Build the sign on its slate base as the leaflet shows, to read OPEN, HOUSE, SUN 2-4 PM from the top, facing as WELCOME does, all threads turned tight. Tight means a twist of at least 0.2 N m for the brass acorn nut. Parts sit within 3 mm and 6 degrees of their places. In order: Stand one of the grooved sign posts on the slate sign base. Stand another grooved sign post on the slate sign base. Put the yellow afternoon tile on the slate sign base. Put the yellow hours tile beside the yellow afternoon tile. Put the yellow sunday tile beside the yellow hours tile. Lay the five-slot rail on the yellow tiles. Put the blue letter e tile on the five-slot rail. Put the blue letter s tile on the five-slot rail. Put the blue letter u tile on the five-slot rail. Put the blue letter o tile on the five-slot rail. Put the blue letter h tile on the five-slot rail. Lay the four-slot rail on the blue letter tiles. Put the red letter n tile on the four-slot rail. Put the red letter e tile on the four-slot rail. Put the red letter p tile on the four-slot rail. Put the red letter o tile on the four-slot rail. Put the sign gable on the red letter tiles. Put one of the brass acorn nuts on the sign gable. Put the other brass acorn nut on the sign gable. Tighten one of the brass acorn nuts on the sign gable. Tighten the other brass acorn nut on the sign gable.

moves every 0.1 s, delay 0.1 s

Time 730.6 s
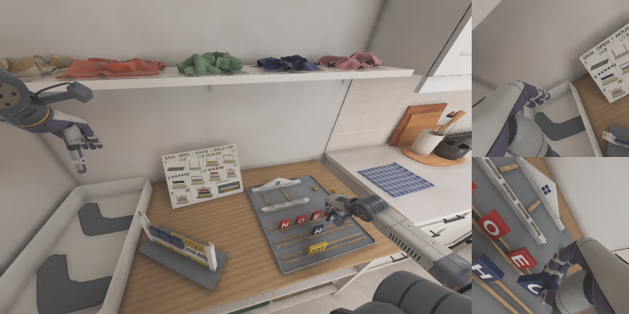C535 R608654360530595513463499593008t515533624i524556625m506556625r490541558l478541553e626598253 L404560338500600500536500407096t515512623i521394624m504394625r487393622l472396602e371551255 E478535

R434488492499483501500
R433489492499480501500e504491520
R433491493499478501500r499502499e505488525
R433492493500477500500e503487531
R433493493500475500500e501488536
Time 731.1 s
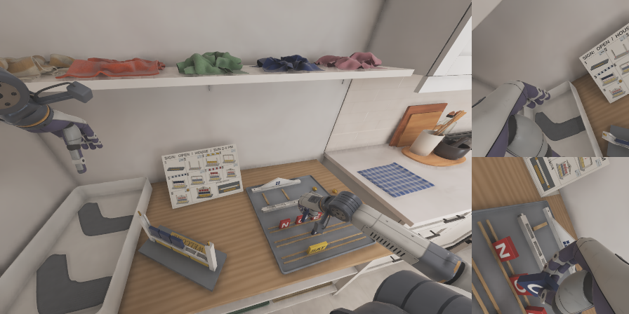C535 R575649356524595521436500577008t515533624i524556625m506556625r490543556l478542551e626596260 L404559338500600500536500407096t515512623i521394624m504394625r487393622l472396602e371551255 E478535

R433494493500474501500
R433494493500473501500
R434495493500472501500e486504540
R433496492500470500500e478518537
R433497491499469501500e470528534
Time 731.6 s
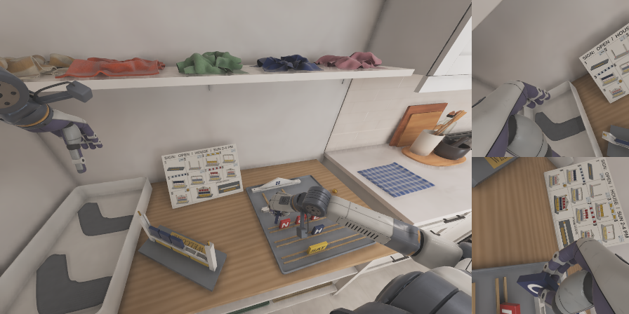C535 R542646353513595530409500542008t515533624i524556625m506556625r490543556l478542551e624593279 L404559338500600500536500407096t515512623i521394624m504394625r487393622l472396602e371551255 E478535

R432497491499468501500
R433498490499468501500
R433499489500467501500
R434499487500467501500
R434500485500466500500
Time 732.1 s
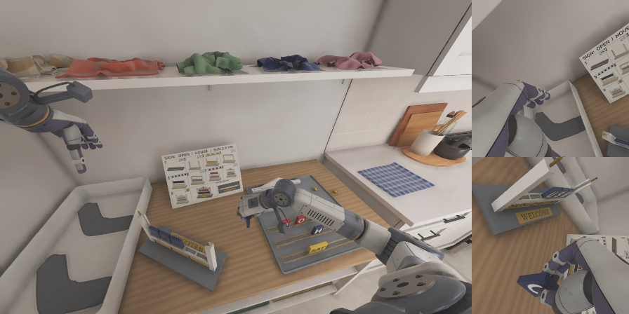C535 R506645348494595531401500483008t515533624i524556625m506556625r490543556l478542551e602609299 L404559338500600500536500407096t515512623i521394624m504394625r487393622l472396602e371551255 E478535

R435501484500465500500
R436503481500464500500
R437504478500464500500
R440505472499465500500
R443506468499465500500
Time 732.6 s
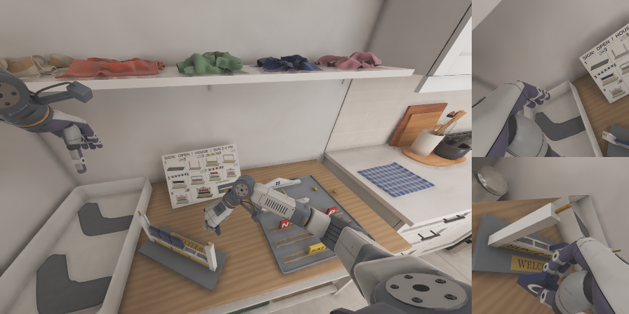C535 R474646338478595523428500431008t515533624i524556625m506556625r490543556l478542551e572615314 L404559338500600500536500407096t515512623i521394624m504394625r487393622l472396602e371551255 E478535

R450507467500468501500
R458507469500472501500
R473508477500481500500
R485509486500489500500
R495507494
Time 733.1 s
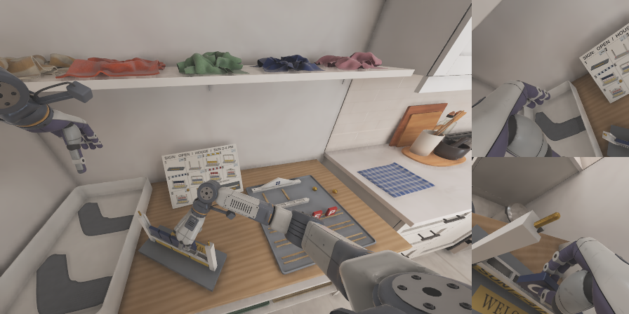C535 R457650325471595512460500408008t515533624i524556625m506556625r490543556l478542551e553615317 L404559338500600500536500407096t515512623i521394624m504394625r487393622l472396602e372551255 E478535

hold
R501501500
hold
R500500500500500500500
R500500500
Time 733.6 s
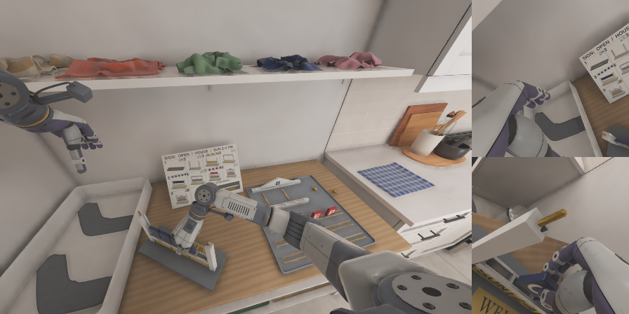C535 R456651324471595512462500407008t515533624i524556625m506556625r490543556l478542551e551616317 L404559338500600500536500407096t515512623i521394624m504394625r487393622l472396602e371551255 E478535

R500502501
R501504502499501500500
R501505502
R500505501
R500507500
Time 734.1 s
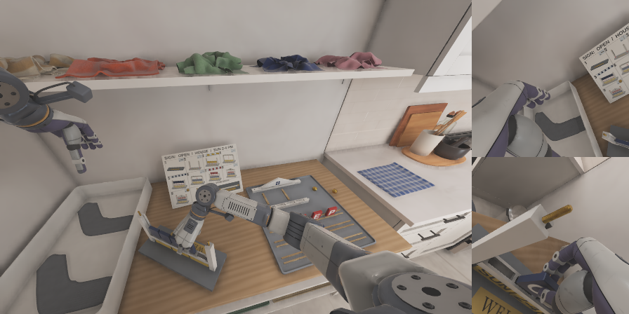C535 R456653325471595511461499408008t515533624i524556625m506556625r490543556l478542551e551616317 L404559338500600500536500407096t515512623i521394624m504394625r487393622l472396602e371551255 E478535

R500508500
R500506500
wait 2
R500500500t500507498i499496498m500497498
Rt500502500i500499500m500499500
Rt500499500i500501500m500501500
Rt500497500i500504500m500504500
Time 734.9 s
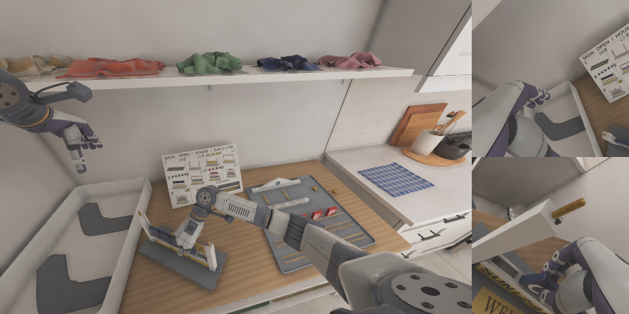C535 R456655325471595511461499408010t515532624i524557625m506557625r490543556l478542551e551617316 L404559338500600500536500407096t515512623i521394624m504394625r487393622l472396602e371551255 E478535

Rt500495500i500507500m500507500
Rt500493500i500509500m500509500r500499502l500499501
Rt500497500m500506500r500498506l501498505
R500499500r500498504l500498504
R500493500r500498507l501499506
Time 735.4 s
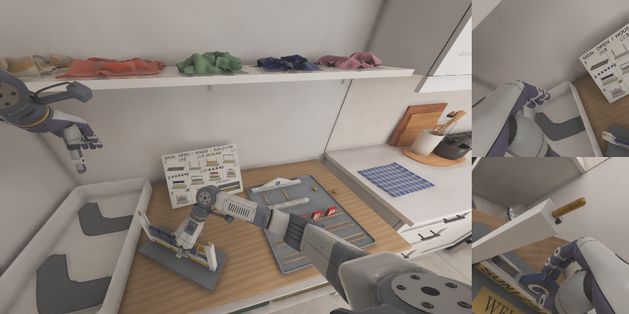C535 R456655325471595511461499408025t515526624i524566625m507566625r490542559l478540554e551617316 L404559338500600500536500407096t515512623i521394624m504394625r487393622l472396602e371551255 E478535

R500484500
R501479501499504500500r500499505l501499504
R502480501498510500500r500500502l500500502
R508481503497519500500l500500501
R517481506496527500500
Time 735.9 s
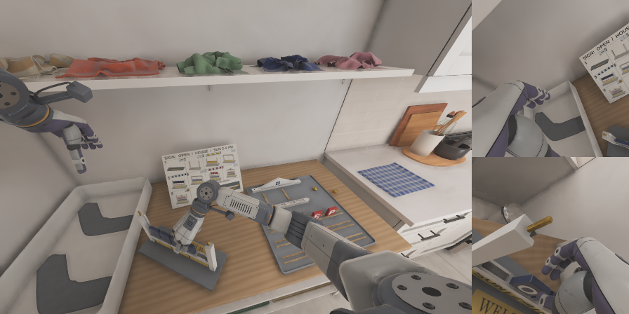C535 R457647325472595512454497411024t515527624i524566625m507566625r490540566l478539559e553615317 L404559338500600500536500407096t515512623i521394624m504394625r487393622l472396602e371551255 E478535

R530483512495532500500
R542487517494534500500
R552491522494534500500e558502480
R559495524494533500500
R561499524495531500500
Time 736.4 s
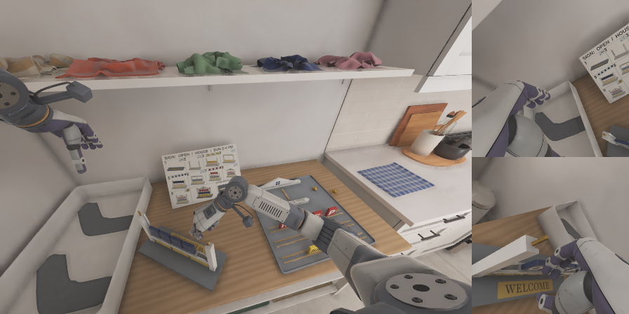C535 R478640334481597517412491453024t515527624i524566625m507566625r490540566l478539559e579617309 L404559338500600500536500407096t515512623i521394624m504394625r487393622l472396602e371551255 E478535

R563501523495530500500
R564501522495530500500
R564500520495530500500
R564500518495532500500
R565501516495533500500e550469466
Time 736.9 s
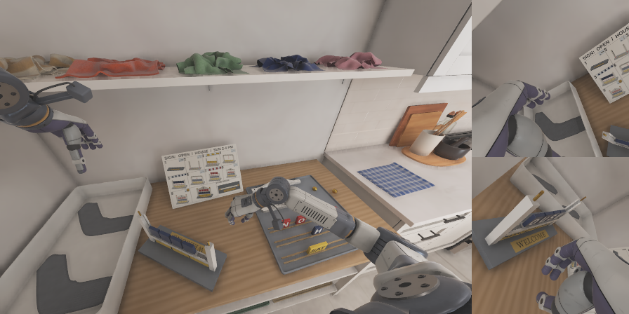C535 R506641343488598516401488498024t515527624i524566625m507566625r490540566l478539559e602610298 L404559338500600500536500407096t515512623i521394624m504394625r487393622l472396602e371551255 E478535

R566502513495533500500e546465465
R567502511494534500500e542461465
R565503508494533500500e535462466
R562506506494532500500e526473464
R561509505495531499500e516491459
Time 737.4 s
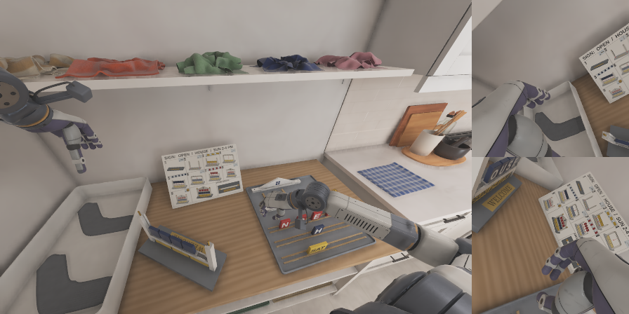C535 R541641348496599511418490557024t515527624i524566625m507566625r490540566l478539559e626590278 L404559338500600500536500407096t515512623i521394624m504394625r487393622l472396602e371551255 E478535

R563512505495532499500
R567516505495531499500
R568520505495530500500
R566523506495527500500
R564528507495524499500
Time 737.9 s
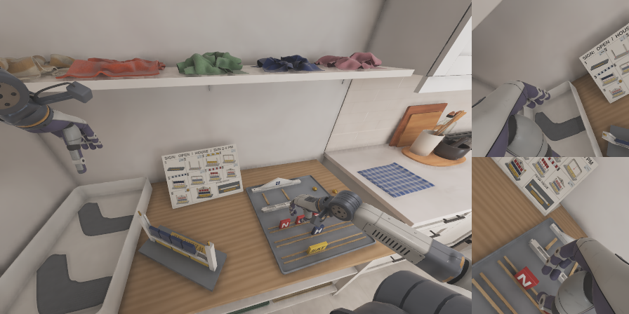C535 R569648351499600505452495587024t515527624i524566625m507566625r490540566l478539559e627594261 L404560338500600500536500407096t515512623i521394624m504394625r487393622l472396602e371551255 E478535

R559532507496518499500
R554535506497513499500
R544531505499508500500
R531524503
R518515502500501499500
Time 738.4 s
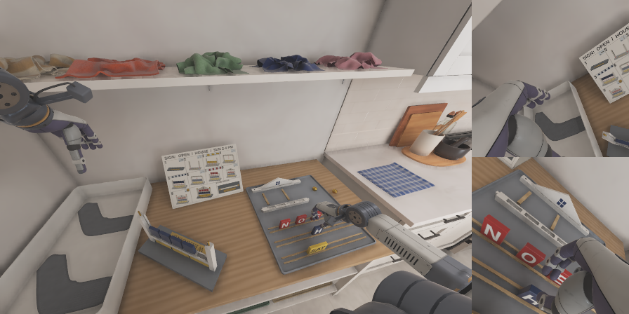C535 R596663353499600500474499597024t515527624i524566625m507566625r490540566l478539559e625598252 L404560338500600500536500407096t515512623i521394624m504394625r487393622l472396602e371551255 E478535

R508507501
hold
hold
hold
R499508499500501501500
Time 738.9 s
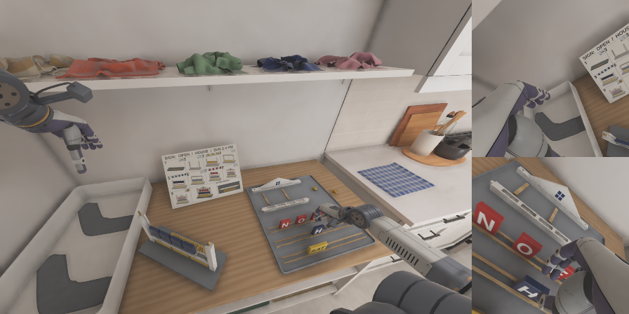C535 R599665354500600500475500597024t515527624i524566625m507566625r490540566l478539559e626598253 L404560338500600500536500407096t515512623i521394624m504394625r487393622l472396602e371551255 E478535

R499517499t500504500i500496500m500496500
R499522499
R500519500i500496500m500496500
R500512500t500503500i500496500m500496500
Rt500503500i500496500m500496500
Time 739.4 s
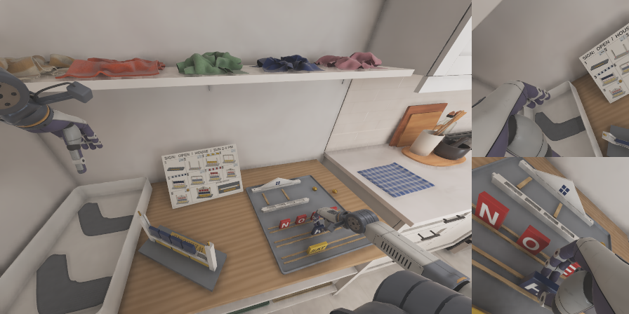C535 R598672353499600500475500597016t515531624i524562625m507562625r490540566l478539559e624601253 L404560338500600500536500407096t515512623i521394624m504394625r487393622l472396602e371551255 E478535

Rt500503500i500495500m500495500
Rt500503500i500495500m500495500
Rt500501500i500495500m500495500
Ri499499500m500499500
Rt501507498i499499499m499499499r500500499l501500499
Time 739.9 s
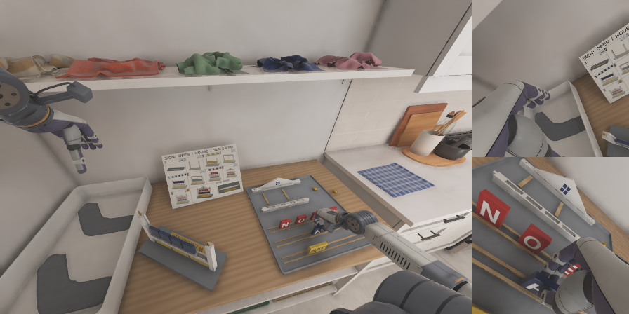C535 R598673353500600500475500597010t515532625i524556626m507556626r490540566l478539559e624602253 L404560338500600500536500407096t515512623i521394624m504394625r487393622l472396602e371551255 E478535

Rt501512497i499497499m499497498r500500497l501500497
Rt501512496i499496498m499496497
R500495500t501511497i499494498m500494497r500500497l501500497
R500486500i499493498r500500497l501500498
R492477499500495500500l500500498
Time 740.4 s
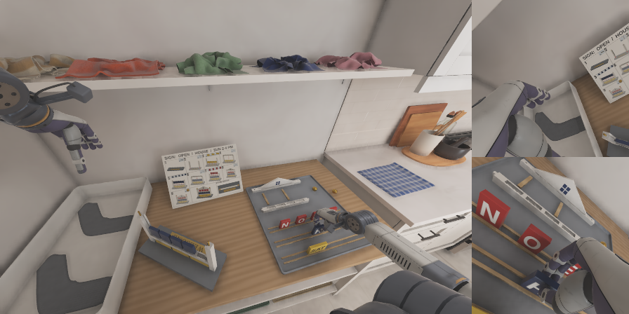C535 R598672353500600500475500597008t515534624i524557625m506557625r490540562l479539556e624602253 L404560338500600500536500407096t515512623i521394624m504394625r487393622l472396602e371551255 E478535

R479472497500487500500r500500497l500500498
R462471496500479500500
R447474496500474500500r500501497l500501498
R438477497500470500500
R435479499500469500500e505477543
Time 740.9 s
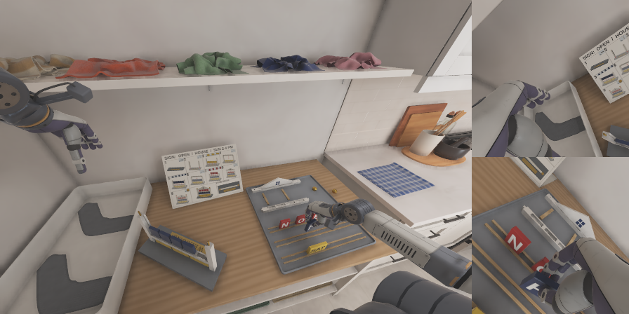C535 R579658352500600500444500583008t515534624i524556626m506557625r490540558l478540553e628592261 L404559338500600500536500407096t515512623i521394624m504394625r487393622l472396602e371551255 E478535

R436480500500470500500t501512497r500501499l500501498
R442483500499473501500
R448485500499475501500e490497539
R448485500500475501500r500501499e481519533
R444485500500473501500e473535531
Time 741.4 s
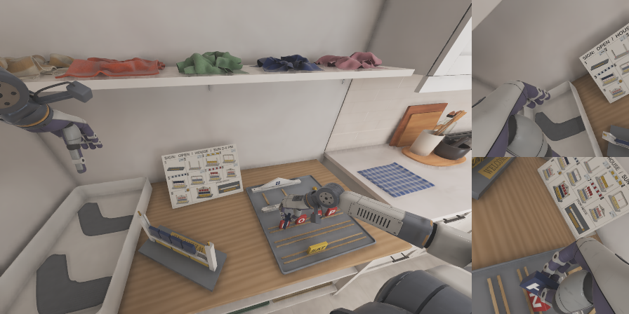C535 R552650352500600500413500550008t515534625i524557626m506557625r490541557l478541551e626588281 L404559338500600500536500407096t515512623i521394624m504394625r487393622l472396602e371551255 E478535

R440485500500471501500
R436485500500469500500r499501499l500501500
R433485498500468500500
R432486496500467500500
R433487493500466501500
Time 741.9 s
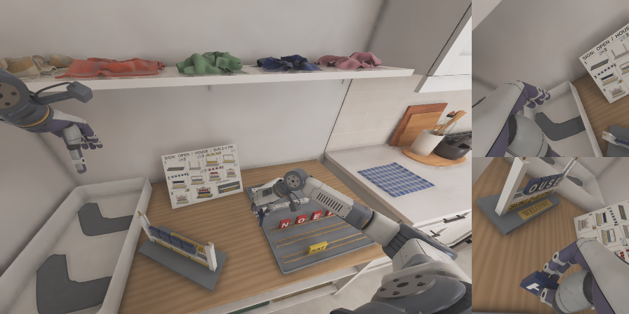C535 R521643351500600500400500499008t515534625i524557626m506557625r490543556l478542551e604605300 L404559338500600500536500407096t515512623i521394624m504394625r487393622l472396602e371551255 E478535

R433488491500465501500
R434491487500465500500
R435494483500465500500
R439499476500465500500
R442503470500464501500
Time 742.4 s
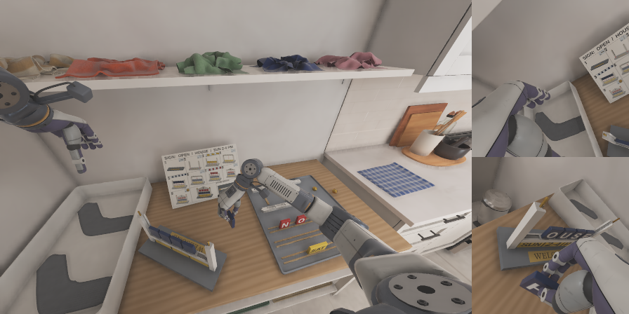C535 R489639344500600500418500443008t515534625i524557626m506557625r490543556l478542551e572610318 L404559338500600500536500407096t515512623i521394624m504394625r487393622l472396602e371551255 E478535

R449510461500466500500
R455516454500468500500
R466519454500473500500
R476519459500478501500
R487518471500486500500
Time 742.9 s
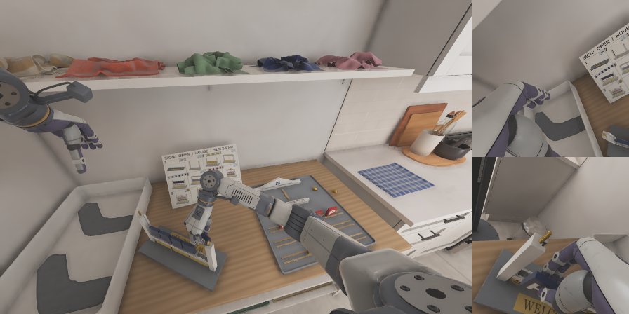C535 R470646326500600500453500412008t515534625i524557626m506557625r490543556l478542551e552612320 L404559338500600500536500407096t515512623i521394624m504394625r487393622l472396602e372551255 E478535

R494516484500493500500
R498510494
R500505499
R500501500
hold
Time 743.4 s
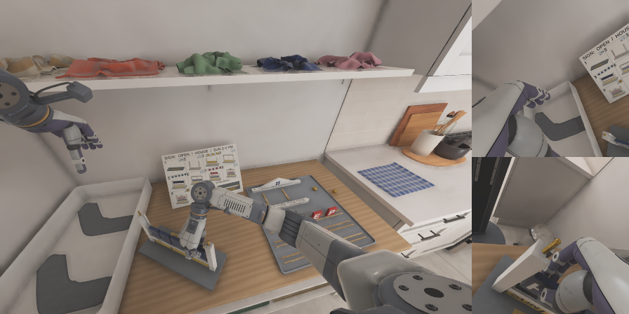C535 R467651320500600500461500408008t515534625i524557626m506557625r490543556l478542551e548615318 L404559338500600500536500407096t515512623i521394624m504394625r487393622l472396602e371551255 E478535

Rm500495498
hold
R501501501500500498500
R502503501500500496500
R501504501
R500504500
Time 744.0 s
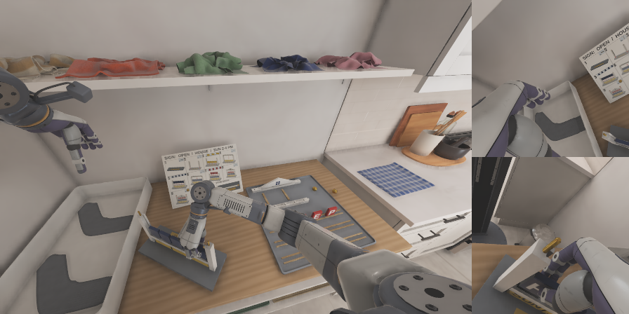C535 R468652320503600500461501408008t515534625i524557626m507557625r490543556l478542551e547614318 L404559338500600500536500407096t515512623i521394624m504394625r487393622l472396602e371551255 E478535

R500506500
R500508499
hold
R500502500
hold
